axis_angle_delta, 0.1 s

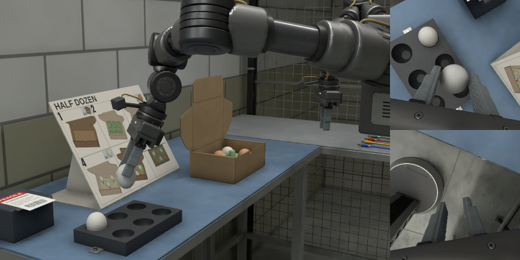R 375 -252 981, 3 2 -100, 63 -78 1, 25. L 550 511 985, 28 34 -90, 78 -63 0, 44. Base. Camera -229 1340 1308, 57 -80 -20, -82 -58 0

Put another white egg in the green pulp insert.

right position: 0.0 -0.1 0.0; rotation: 1.00 -0.02 -0.09 0.1
left position: 0.1 -5.5 1.3; rotation: 0.03 0.04 -1.00 5.3; gripper: 4.1
base: 0.0 0.0 0.0
